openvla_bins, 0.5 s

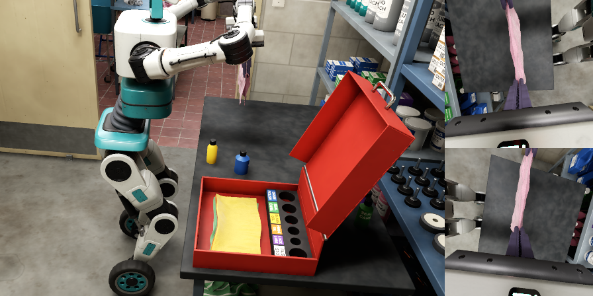R 94 -289 1555, 5 78 63, 100 -6 0, 2. L 88 -393 1728, 6 92 38, -100 6 0, 2. Base. Camera 780, 9 -86 -51

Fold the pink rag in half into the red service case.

125 126 125 128 128 128 3 124 127 125 128 128 128 4 128 128 128
